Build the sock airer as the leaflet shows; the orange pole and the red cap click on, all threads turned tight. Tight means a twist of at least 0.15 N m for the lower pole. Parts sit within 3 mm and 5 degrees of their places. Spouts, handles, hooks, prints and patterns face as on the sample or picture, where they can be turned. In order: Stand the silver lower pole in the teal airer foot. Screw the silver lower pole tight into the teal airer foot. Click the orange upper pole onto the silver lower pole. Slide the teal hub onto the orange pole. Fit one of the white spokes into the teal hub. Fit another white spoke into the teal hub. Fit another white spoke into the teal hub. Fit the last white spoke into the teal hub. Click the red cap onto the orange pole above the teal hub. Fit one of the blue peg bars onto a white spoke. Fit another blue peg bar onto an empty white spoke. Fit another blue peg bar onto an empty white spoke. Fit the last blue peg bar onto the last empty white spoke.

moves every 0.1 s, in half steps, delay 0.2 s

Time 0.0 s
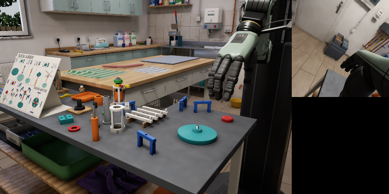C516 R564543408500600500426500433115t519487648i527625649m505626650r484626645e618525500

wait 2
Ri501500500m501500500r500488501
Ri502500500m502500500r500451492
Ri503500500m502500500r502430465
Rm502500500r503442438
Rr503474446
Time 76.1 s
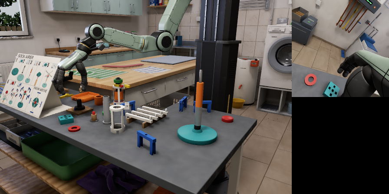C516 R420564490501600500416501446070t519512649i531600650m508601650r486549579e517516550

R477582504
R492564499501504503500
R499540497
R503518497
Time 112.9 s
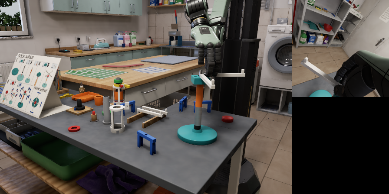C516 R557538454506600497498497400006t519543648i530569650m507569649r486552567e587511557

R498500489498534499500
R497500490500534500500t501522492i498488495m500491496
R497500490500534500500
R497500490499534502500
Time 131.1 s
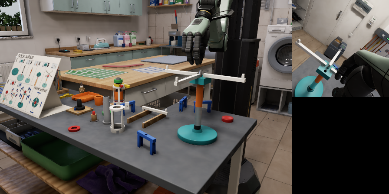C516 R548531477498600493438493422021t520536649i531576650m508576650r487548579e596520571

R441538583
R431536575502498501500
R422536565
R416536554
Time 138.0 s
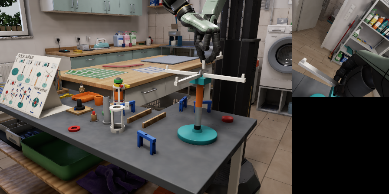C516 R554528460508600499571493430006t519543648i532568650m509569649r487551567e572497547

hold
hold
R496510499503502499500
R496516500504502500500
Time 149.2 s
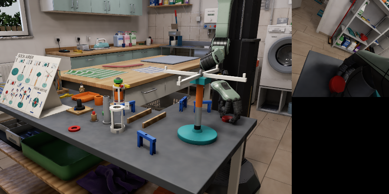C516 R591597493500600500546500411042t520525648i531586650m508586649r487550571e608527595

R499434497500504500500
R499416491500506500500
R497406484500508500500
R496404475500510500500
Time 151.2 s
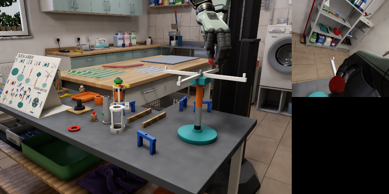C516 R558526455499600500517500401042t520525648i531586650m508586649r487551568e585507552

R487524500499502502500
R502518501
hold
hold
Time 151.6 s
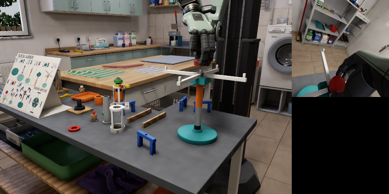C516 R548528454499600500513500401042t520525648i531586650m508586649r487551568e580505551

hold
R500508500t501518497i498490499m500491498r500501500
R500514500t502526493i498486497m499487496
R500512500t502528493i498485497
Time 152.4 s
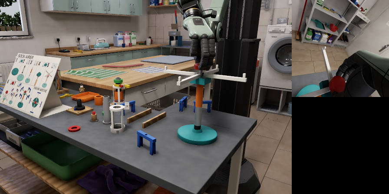C516 R548531454499600500513500401040t519526648i531586650m508585649r487552568e581506552

R502508501
R500510500
R500512500
R500514500
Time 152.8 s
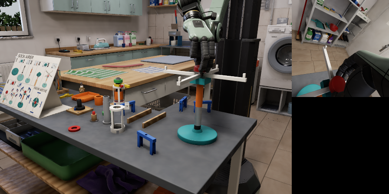C516 R549533454499600500513500401040t519526649i531586650m508585650r487552568e581506553

R500514500
R499520502
R499526502
R500530500
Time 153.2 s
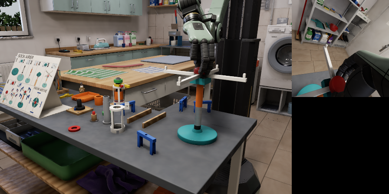C516 R549535454499600499513499401040t519526649i531585650m508585650r487552568e582507553

R500534500
hold
hold
R500524500
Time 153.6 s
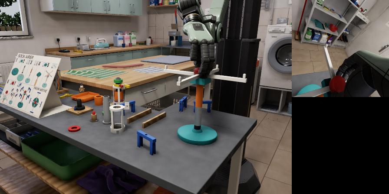C516 R549536454498600498513498401040t519526648i531585650m508585649r487552568e582507554

R499514502
R499506502
R498498499
R500498500
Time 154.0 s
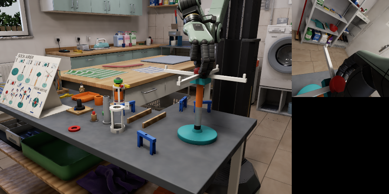C516 R549536454498600499513499401040t519525649i531585650m508585649r487552568e582507554

R499498502
hold
hold
Rt502522495i499489497m499490497
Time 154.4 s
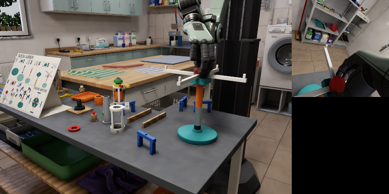C516 R549535454499600499513500401040t519525649i531585650m508585649r487552568e582507553

Rt501507499i500496499m500497499
Rt500499500i500501500m501500500
Rm500501500
Ri499501500
R500500500t500500499m500501500
Rt500498500i500503500m500503500
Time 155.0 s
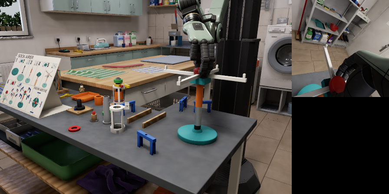C516 R548535454499600500513500401044t520523649i531587650m508587650r487552568e582507553

Rt500494500i500507500m500507500r500499503
Rt500492500i500510500m500509500r500497507
Rt500495500i500506500m500506500r500497508
Ri500502500r500499507
Rr500500505
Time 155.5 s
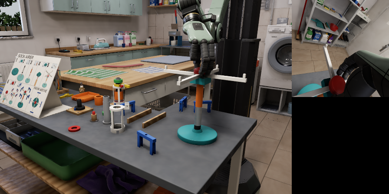C516 R548535454499600500513500401057t519518649i531594650m508593650r487550571e582507553

Rt500501500i500499500
hold
hold
R500488500
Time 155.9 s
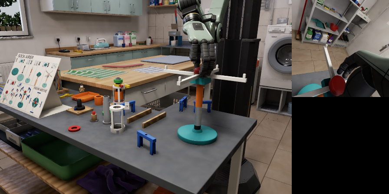C516 R548535454499600500513500401061t519516649i531596650m508596650r487549579e582507553

R501472503t500502500i500498500m500499500r500500501
R503456510t500505500i500494500m500495500
R507450526t500508500i500491500m500492500
R517462558501502498500t500510500i500490500m500490500
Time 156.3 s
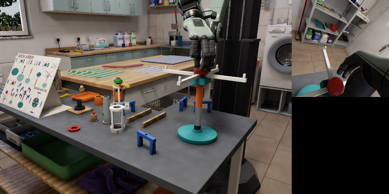C516 R549531455498600500513500401058t519517649i531595650m508595650r487549580e581506553

R526482584501502498500t500511500i500489500m500489500
R530498597t500510500i500494500m500490500
R529508600501502498500t500503500i500494500m500495500
R529516599503502499500t500503500m500497500
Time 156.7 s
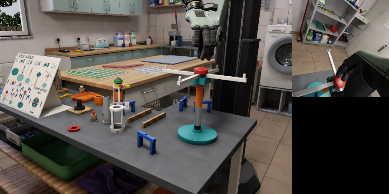C516 R553524468499600499512499401034t519529649i531582650m508583650r487549580e583511559

R529520599t500502499i500496499r500500499
R529524599503500499500t501512497i499493498m500494498r500500497
R528528596503502499500t500502500i500501500m500499500r500499500
R527536593t500505499i500498499m500498499r500500499
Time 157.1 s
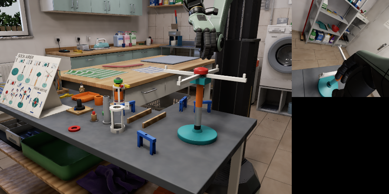C516 R560527490499600499511499401024t520534648i531576650m508578650r487549579e591520575

R526548589t499495502i500503501m500502501r500500502
R524564577503502499500m500502501r500500501
R519576565
R514588548t500499500i500501500
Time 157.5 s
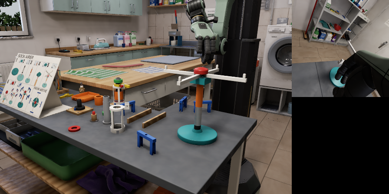C516 R566536510499600499510499400020t519537648i531576650m508576649r487548579e602526593

R511596534501502498500
R508600520
R503600510
R500596504
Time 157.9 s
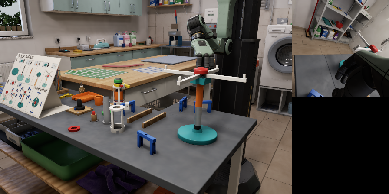C516 R569556520500600500508500400024t519535649i530577650m508578650r487548580e615528608

R500586500499502502500
R500560500
R500536500
R500516500
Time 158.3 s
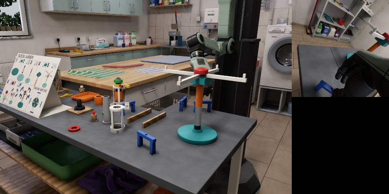C516 R569576521500600500507500400024t519535649i530577650m508578650r487548580e619527613

R500504500
hold
hold
R500506500
R500514500
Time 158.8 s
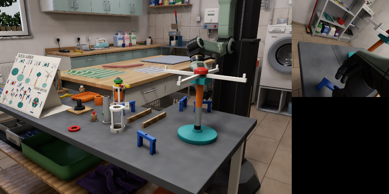C516 R569579521500600500507500400024t519535649i530577650m508578650r487548580e620527614

R500520500
R500522500500502500500
R502520501
R500514500
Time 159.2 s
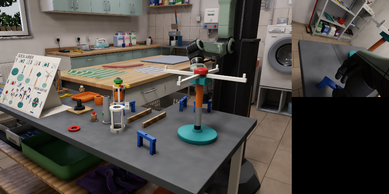C516 R569583521500600500507500400024t519535649i530577650m508578650r487548580e620527614

R500508500
hold
hold
Rt500502500i500498500m500498500
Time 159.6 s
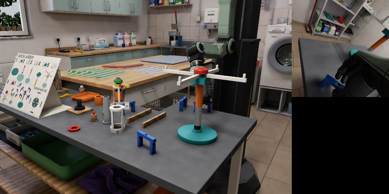C516 R569586521500600500506500400024t519535649i530577650m508578650r487548580e620527614

Rt500505500i500495500m500495500
Rt500505500m500495500
Rt500505500i500495500m500495500
Rt500505500i500495500m500495500
Rt500505500i500495500m500495500
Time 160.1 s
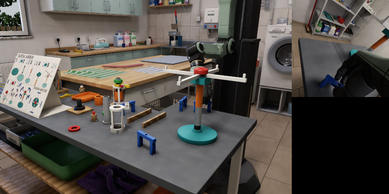C516 R569585521500600500506500400015t519539649i530573650m508573650r487548580e620527614

Rt500502499i500499499m500499499
Rt501507497i499497498m500497498r500500499
Rt501513496i499495498m499495497r500500496
Rt502516495i499493498m499493497
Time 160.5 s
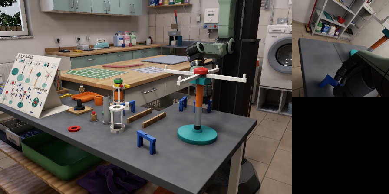C516 R569585521500600500506500400011t519540649i531570650m508571650r487548580e620527614

Rr500500496
Ri499492498r500500497
Rm500493497r500500497
Rr500501497
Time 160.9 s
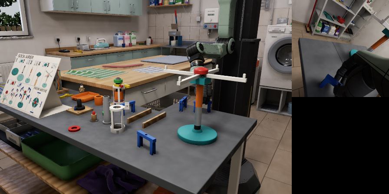C516 R569586521500600500506500400009t520542648i531570650m508570650r487548575e620527614

hold
R500498500r500501497
R500486500
R500472500500498500500r500501497
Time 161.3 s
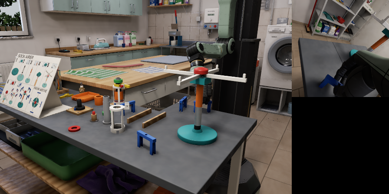C516 R569585521500600500506500400009t520542648i531570650m508570650r487549572e620527614

R502450501500494500500
R503430499500488500500
R511414493501482498500r500502499
R523406489501478498500
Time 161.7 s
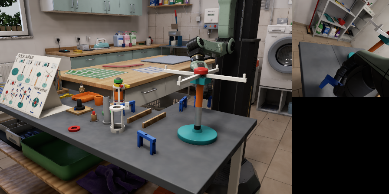C516 R569577521499600500510500400009t520542648i531570650m508570650r487550568e620527614

R535406485500476500500
R549412482501476498500
R563420474501476498500
R573432470501474498500
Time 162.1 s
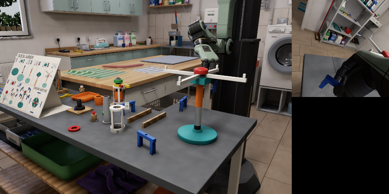C516 R575557518499600499526499403009t520542648i531570650m508570650r487552567e616528609

R583446467501474498500
R588456465501476498500
R592462464499476497500
R593466462499476497500
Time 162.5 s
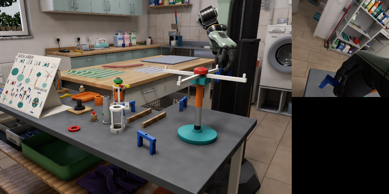C516 R592543512499600500543500410009t520542648i531570650m508570650r487552567e611528603

R595468463499476497500
R595468463499476497500
R595468463500474496500
R595468463500474496500
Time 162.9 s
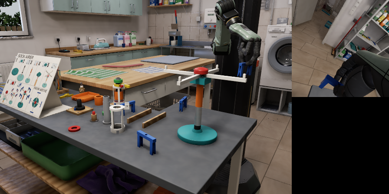C516 R612535503500600499559500419009t520542648i531570650m508570650r487552567e610527595

R594466460499476497500
R595468463499476497500
R595468463499476497500
R595466463499476497500
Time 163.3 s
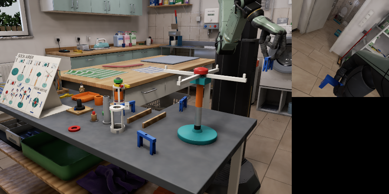C516 R633528495501600499573499432009t520542648i531570650m508570650r487552567e611525582

R595466463501476498500
R595468463501476498500
R593468462499476497500
R593468462499476497500
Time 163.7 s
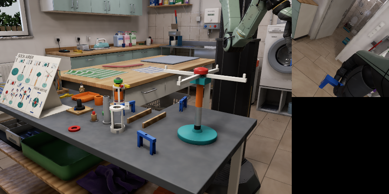C516 R653521487501600500584499446009t520542648i531570650m508570650r487552567e617520567

R588468465499478497500
R578472469499480497500
R557480479499484497500
R535486487499490497500
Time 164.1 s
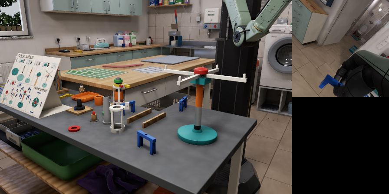C516 R673514479501600500592499462009t520542648i531570650m508570650r487552567e625512553

R517492496
R504498500i498492497
hold
hold
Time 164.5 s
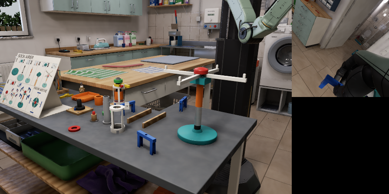C516 R680512477502600500595498468009t520542648i531570650m508570650r487552567e629507547

B503500498
B510500492
B521500484
B531499476
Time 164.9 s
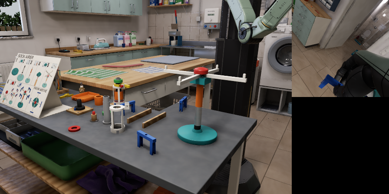C516 R679512476502600500594498467009t519542648i530570650m508570650r487552567e629508547

R489502494 B540499469
B548498465
R496500499 B553498461
B556498459
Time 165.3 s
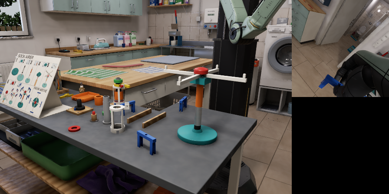C516 R656512462502600499592498460009t519542648i530570650m508570650r487552567e615508539

B557498458
B556498458
B552498461
B546498466
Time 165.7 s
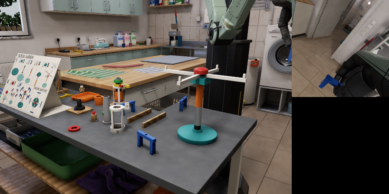C516 R616512443502600499586498448009t519542648i530570650m508570650r487552567e586508525

B539499471
B530499479
B520499485
R507498503 B509500493
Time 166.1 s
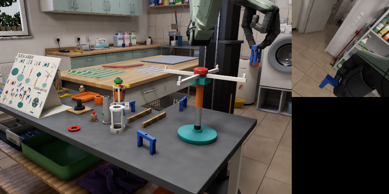C516 R583512432503600499580497440009t519542648i530570650m508570650r487552567e560508516

hold
hold
hold
hold
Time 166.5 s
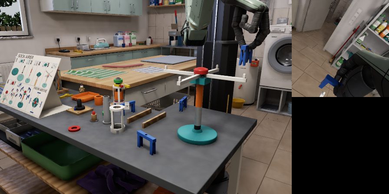C516 R578512431503600499579497438009t519542648i530570650m508570650r487552567e554508514

hold
R497514501
R501532503
R501554503
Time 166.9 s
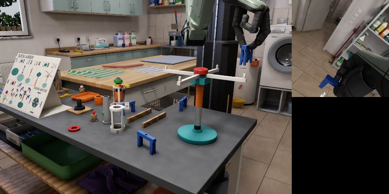C516 R578512430503600499579497438009t519542648i530570650m508570650r487552567e554508514

R499568504
R497560503
R496540500
R497520501t501514496
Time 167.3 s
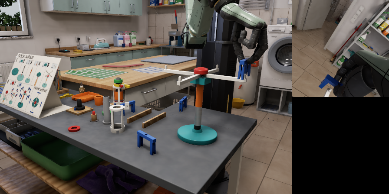C516 R578525431502600499579498438009t519542648i530570650m508570650r487552567e554511519

hold
hold
hold
R504506501500502500500
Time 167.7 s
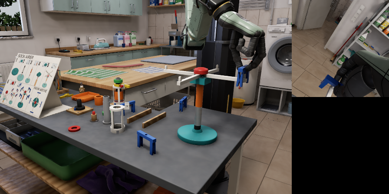C516 R577529431502600499579497438009t519542648i530570650m508570650r487552567e554513522

R507512503497504501500
R506512502
R504508501
R502508501
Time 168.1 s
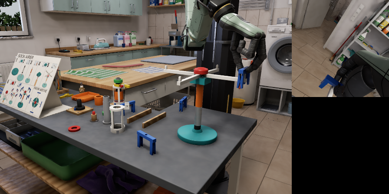C516 R578530431502600498578497437009t519542649i530570650m508570650r487552567e555514523

R500508500
R498508499
R500506500
R500508500
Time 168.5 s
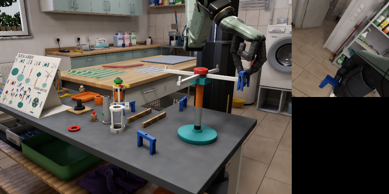C516 R578532431502600498578497437009t519542649i530570650m508570650r487552567e555514524

R500510500
R500510500
R500508500
R500506500
